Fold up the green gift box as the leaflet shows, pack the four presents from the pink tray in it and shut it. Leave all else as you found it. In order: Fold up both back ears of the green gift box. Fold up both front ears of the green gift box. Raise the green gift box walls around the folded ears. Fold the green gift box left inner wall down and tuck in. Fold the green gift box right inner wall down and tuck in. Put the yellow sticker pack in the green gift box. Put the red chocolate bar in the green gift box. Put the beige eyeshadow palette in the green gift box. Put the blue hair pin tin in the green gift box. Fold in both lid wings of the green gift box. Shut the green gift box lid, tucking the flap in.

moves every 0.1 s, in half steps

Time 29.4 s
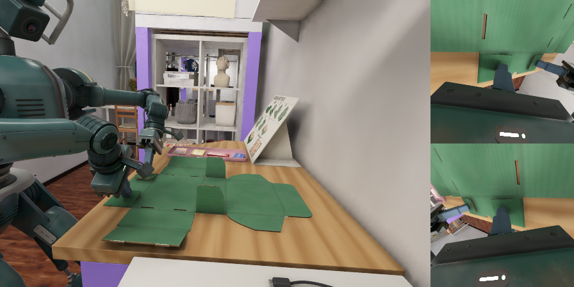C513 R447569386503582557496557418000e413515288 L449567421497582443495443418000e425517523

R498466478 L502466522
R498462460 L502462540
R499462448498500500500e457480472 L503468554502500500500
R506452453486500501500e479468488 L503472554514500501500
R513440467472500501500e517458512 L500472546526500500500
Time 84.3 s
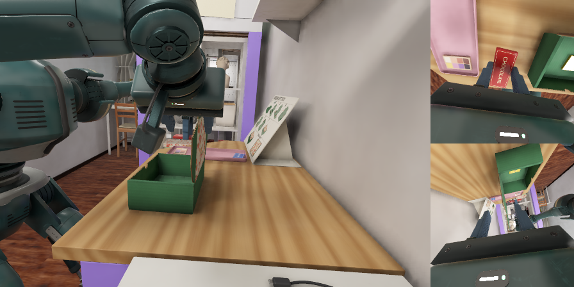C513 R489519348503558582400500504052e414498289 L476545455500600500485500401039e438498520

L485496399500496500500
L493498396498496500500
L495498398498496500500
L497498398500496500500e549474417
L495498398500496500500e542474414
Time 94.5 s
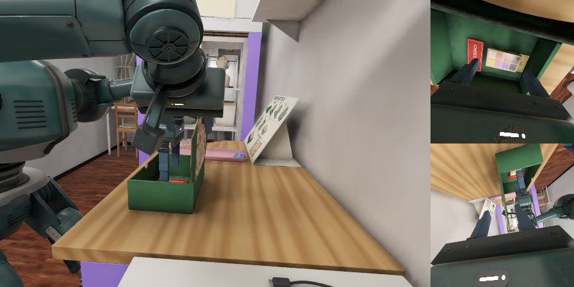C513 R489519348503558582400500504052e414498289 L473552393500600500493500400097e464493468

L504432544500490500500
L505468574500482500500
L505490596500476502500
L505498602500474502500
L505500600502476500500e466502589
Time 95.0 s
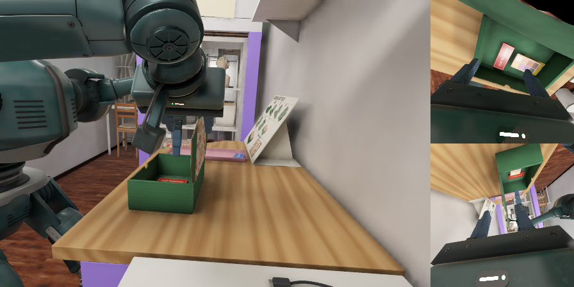C513 R489519348503558582400500504052e414498289 L474545416500600499513499401097e458490488

L505500600502476500500
L503498598500476500500
L503500600500476502500
L505500600502474502500
L505498600502474500500
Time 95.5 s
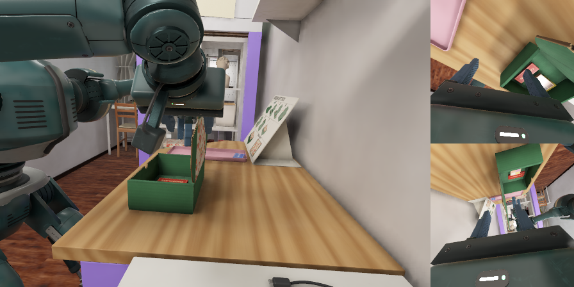C513 R489519348503558582400500504052e414498289 L476545444500600500536500407097e445494511

L509500598502474500500e443516561
L517502595502472500500e446516551
L528504590502470500500e457518538
L541508575500468500500
L556512561500466500500
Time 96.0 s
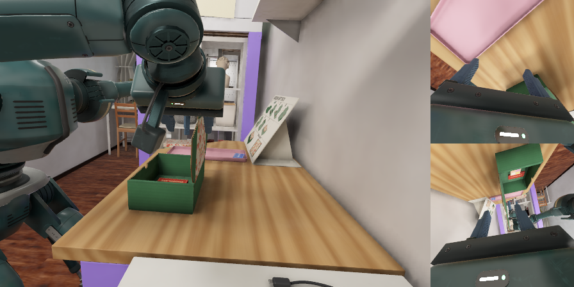C513 R489519348504558582400500504052e414498289 L482546467500600499559499419097e433499524

L564516546502466500500
L570518536502466500500
L571518530502466500500
L575520529502466500500
L577520529502466500500
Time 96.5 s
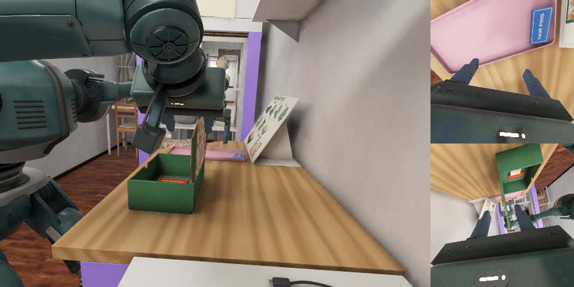C513 R489519348504558582400500504052e414498289 L504551478499600500584501445097e439500519

L575518527502464498500
L575518527500464498500e537498463
L575518527500466498500e540498456
L575518527502468498500
L556514521502476498500
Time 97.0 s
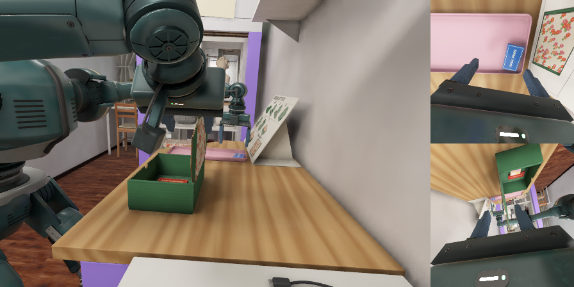C513 R489519348503558582400500504052e414498289 L524556486499600500597501475097e450500507

L529506509500488498500
L510500501500496498500
hold
hold
hold
hold
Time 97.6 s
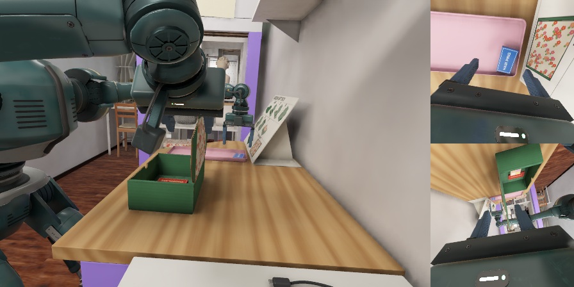C513 R489519348503558582400500504052e414498289 L526556487500600500598500479097e452501504

L492528503503504510460
L488552503504506518460
L492550503503504512461
L494534501
L484518503500500500500
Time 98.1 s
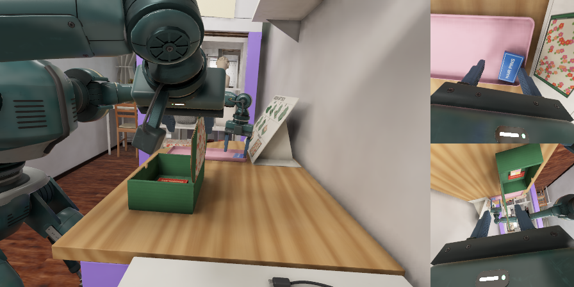C513 R489519348503558582400500504052e414498289 L524565487493600502597508476068e455505502

L476510504
L497488494497500494500
L520466480497500488500
L520466482497500490500
L507484491500500496500
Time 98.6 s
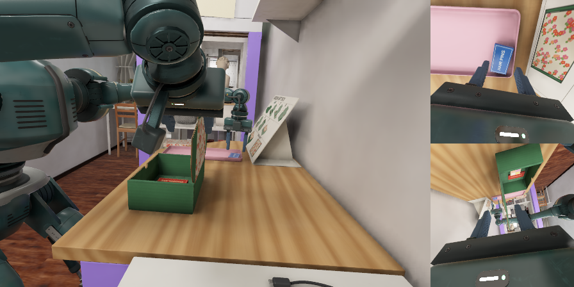C513 R489519348503558582400500504052e414498289 L525561485499600500597501476056e452503505

L502498500
hold
hold
L477512514501500510500
L458524526503500516500
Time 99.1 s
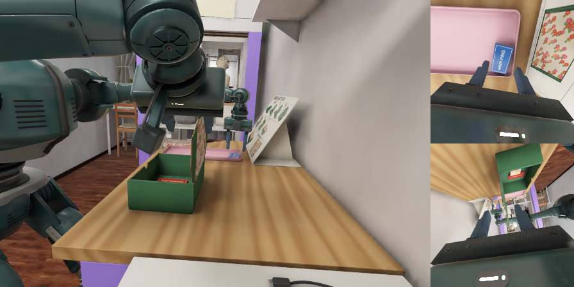C513 R489519348503558582400500504052e414498289 L525560485499600500597501476056e452503505

L470530521503500512500
L487528507
L486518503
L478506504
L497486492497498492500
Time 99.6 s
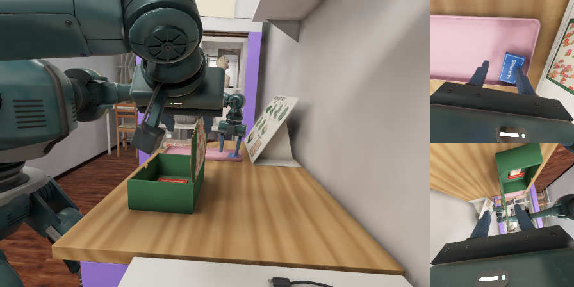C513 R489519348504558582400500504052e414498289 L518566489493600502597508476056e449505509

L522464480497498486500
L522466482497500490500
L509486491500502496500
L502498500500500498500
hold
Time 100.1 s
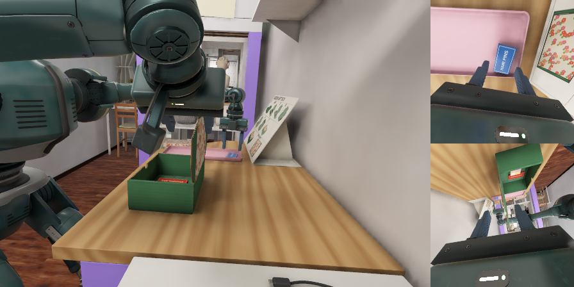C513 R489519348503558582400500504052e414498289 L521560486500600500597500476056e449503509

hold
hold
L501522494e502498496
L503544488e509510491
L501546490e506516495
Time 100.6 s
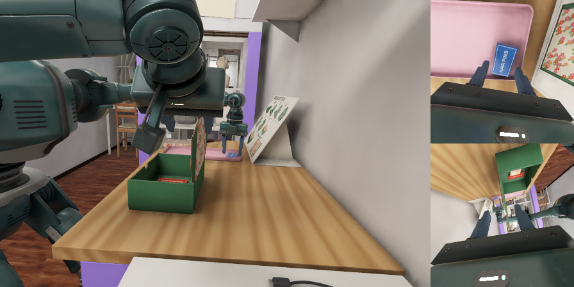C513 R489519348504558582400500504052e414498289 L521565484500600500597500476056e450504509

L500538498
L500522500
hold
hold
L498506500500500502460
L498506500500500502460
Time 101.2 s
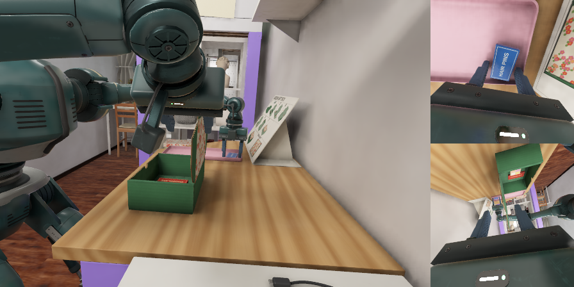C513 R489519348503558582400500504052e414498289 L521569484501600500597499476056e450505509

L500506500500500502460
L498506500500500502460
L498506502500500502490
L498506502500500502490
L498498502500500502490
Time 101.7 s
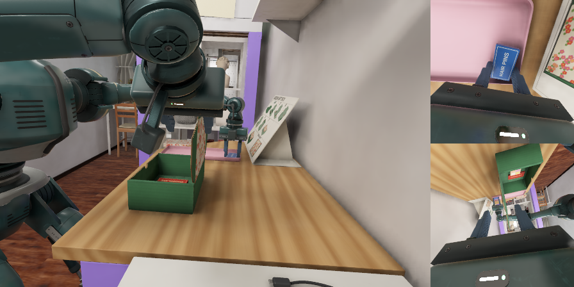C513 R489519348504558582400500504052e414498289 L521569484501600500597499476041e450506509

L498462500
L494422499500502502500
L473414488500514500500
L452432480500524500500
L440454477500530500500
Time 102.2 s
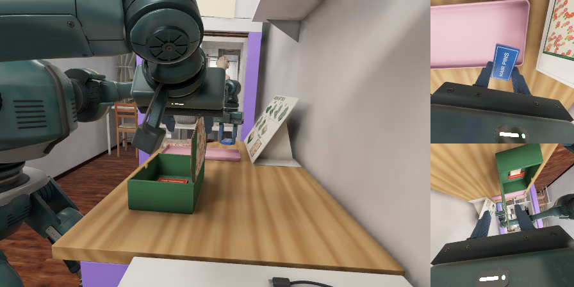C513 R489519348503558582400500504052e414498289 L514552481501600500593499464041e446500512

L434474476500534502500
L431484474500536502500
L431486472498536502500
L431486472498534502500e472496523
L431488472498536500500e470496523
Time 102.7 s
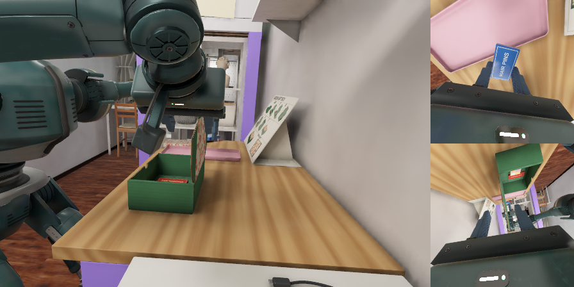C513 R489519348503558582400500504052e414498289 L495547474500600500576500435041e437499521

L433488470498536500500
L437488466500536502500
L444488457500534502500
L451490448500534502500
L460492435498536500500
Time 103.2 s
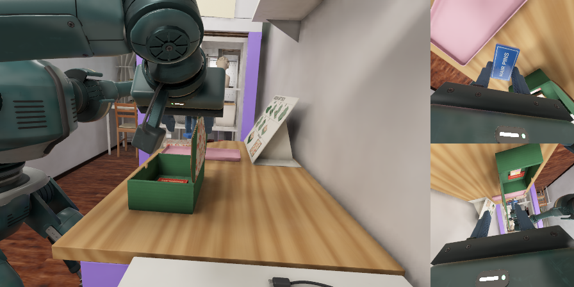C513 R489519348503558582400500504052e414498289 L479544462500600501550500413041e434499523

L469494424498534500500
L478496412500534502500e546476456
L485498405500534502500e553470441
L489498401498534500500e552472435
L491498400498534500500
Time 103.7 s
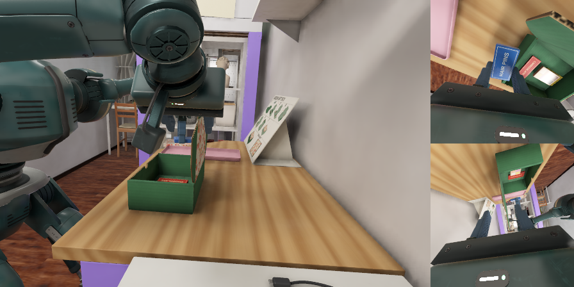C513 R489519348503558582400500504052e414498289 L474544439500600500522500402041e446492509

L491498400498534500500
L489502403498532500500
L490522415500528498500
L492548434500522498500
L497574464498512500500e521524466
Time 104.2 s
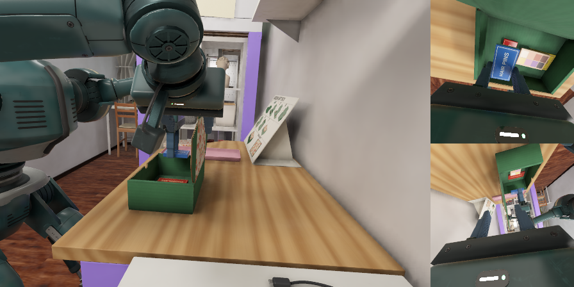C513 R489519348503558582400500504052e414498289 L471551413500600501493501400041e458491489

L499588490e513532489
L498578502
L498556502
L500528502
hold
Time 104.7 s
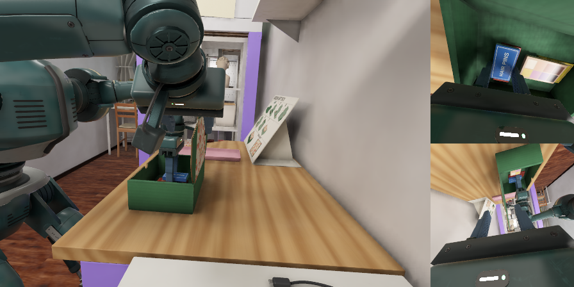C513 R489519348503558582400500504052e414498289 L471566413500600500493500400041e461499487

L500500500
hold
R500500500500500500478 L500500500500500500510
R496500496500502500500
R493500493500504500500 L500492500
R495500494500504500500 L500456500
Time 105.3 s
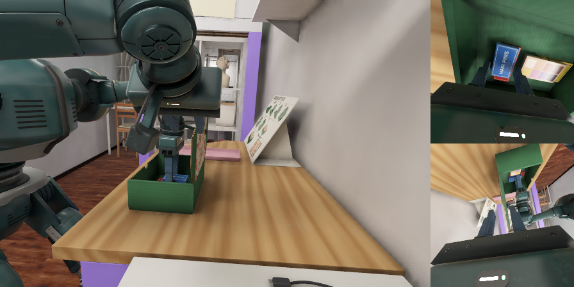C513 R488519347505558582400500506030e413498288 L470564413500600500493500400051e461498487

R498500498 L502418502
L503404508498496500500
L504410518494488503500e478464526
L507432532488480505500e472478545
L510456541484474505500
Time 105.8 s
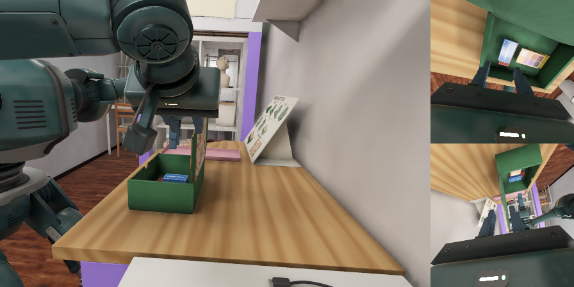C513 R488519347505558582400500506030e412498288 L472542419498600493504493400051e455490494

L510468545482470506500
L508470543482470506500
L510474541485470507500
L512476541485470509500
L512478539485472509500
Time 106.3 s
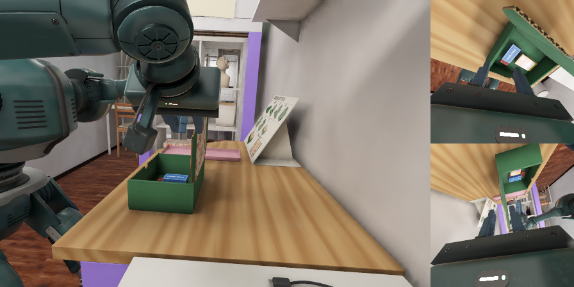C513 R488519347505558582400500506030e412498288 L475534431496597476533478408051e446493510

L511480537483472512500
L511482535483472514500
L513482535485472513500
L513482533485472513500
L513484531483472514500
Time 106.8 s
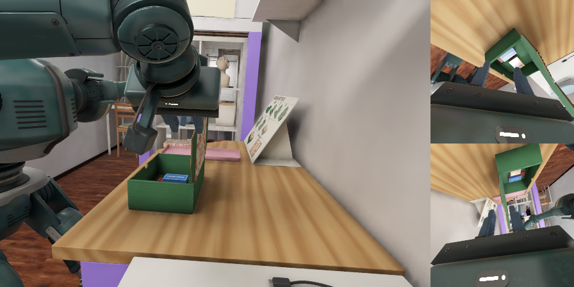C513 R488519347505558582400500506030e412498288 L478529440493591459559471425051e437498520

L513486531483472514500
L513486531483474516500
L514486527483474516500
L518488524485474515500
L522490524486474517500
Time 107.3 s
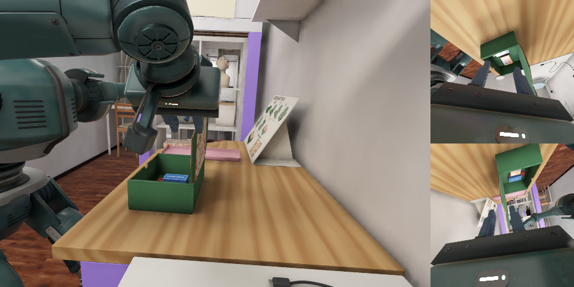C513 R488519347505558582400500506030e412498288 L483525448492582443580471448051e431502525

L524494520484474518500
L529498513484474518500
L537502507484476520500e504500498
L546506498484478522500e517496488
L553510491484478522500
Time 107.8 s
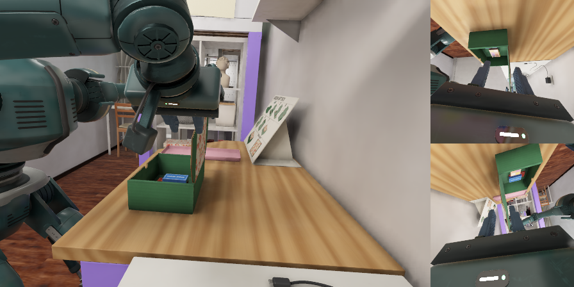C513 R488519347505558582400500506030e412498288 L493525450493570429594482472051e431503525

L557516487486478521500
L559518485486478523500
L559518483484480522500
L553516485486482519500
L533508491491488513500
